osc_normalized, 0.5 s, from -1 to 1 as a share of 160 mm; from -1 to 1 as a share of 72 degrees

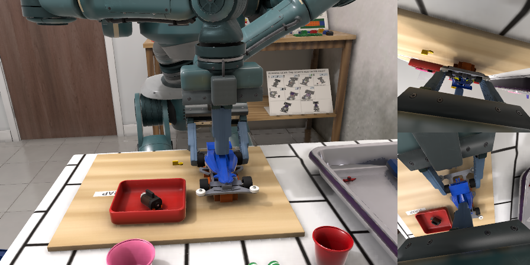R 537 -88 74, 0 1 -100, 20 98 1, 0. L 496 -79 35, 78 -18 -59, 22 98 -1, 74. Base. Camera 982 -233 283, -90 22 -37, 25 97 -3

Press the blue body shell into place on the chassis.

[0.002, 0.002, -0.048, 0.000, 0.000, 0.000, 1.00, 0.000, 0.000, 0.000, 0.000, 0.000, 0.000, -0.20, 0.000, 0.000, 0.000]
